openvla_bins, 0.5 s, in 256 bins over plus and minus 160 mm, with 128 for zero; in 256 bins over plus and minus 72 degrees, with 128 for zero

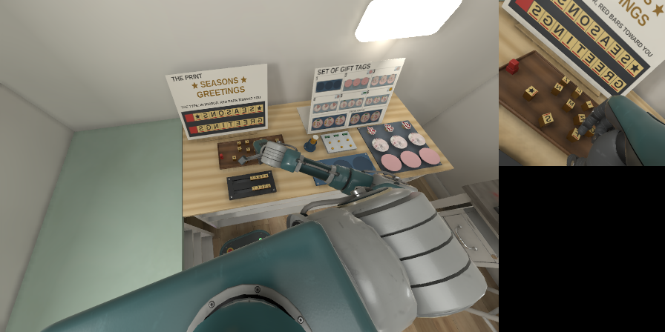R 42 -37 748, 1 44 90, -23 -87 43, 17, tips 15 24 125, 15 69 126, 7 43 70, -10 41 62, -22 40 56. Base. Head -20 64. Camera 1520, 0 -44 -90

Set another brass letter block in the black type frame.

143 95 155 128 125 124 46 128 128 128 128 128 128 127 128 129 128 128 130 128 128 131 128 128 128 128 128
